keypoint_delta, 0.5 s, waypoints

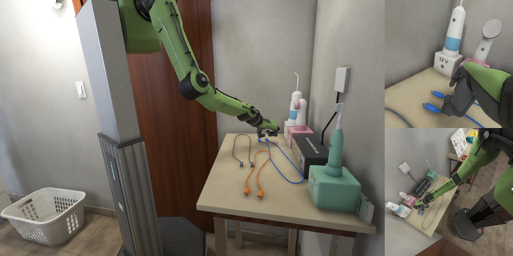R 352 338 914, 16 90 40, 99 -17 -1, 14, tips 17 27 106, 18 67 108, 6 44 75, -10 40 66. Base. Camera 373, -2 27 96, 100 9 0

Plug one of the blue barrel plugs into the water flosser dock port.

R520527525482500499492505493t500499501i499500500m500500500r500500500 B500500501
